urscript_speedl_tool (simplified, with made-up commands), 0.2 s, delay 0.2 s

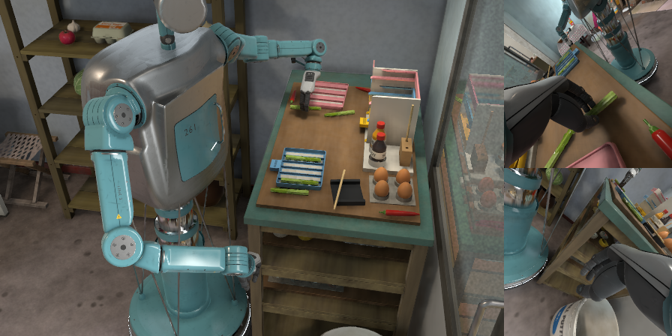R -38 1153 1014, 0 100 0, 42 0 91, 19, tips 15 30 124, 24 64 125, 6 64 126. L 183 1008 1770, 0 100 0, 21 0 98, 14, tips 15 -33 124, 24 -62 125, 7 -61 125. Base. Camera 1836, -2 59 81, 100 3 0

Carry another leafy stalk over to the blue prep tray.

right: speedl(in_tool([0.000, 0.000, 0.000, 0.00, 0.00, 0.00]), a=5)
right: rq_move(204)
right: set_thumb([0.000, 0.000, 0.000])
right: set_index([0.000, 0.000, 0.000])
right: set_middle([0.000, 0.000, 0.000])
left: speedl(in_tool([-0.019, -0.248, -0.018, 0.00, -0.02, -0.04]), a=5)
left: rq_move(255)
left: set_thumb([0.000, 0.000, 0.000])
left: set_index([0.000, 0.000, 0.000])
left: set_middle([0.000, 0.000, 0.000])
set_base([0.000, 0.000, 0.00])
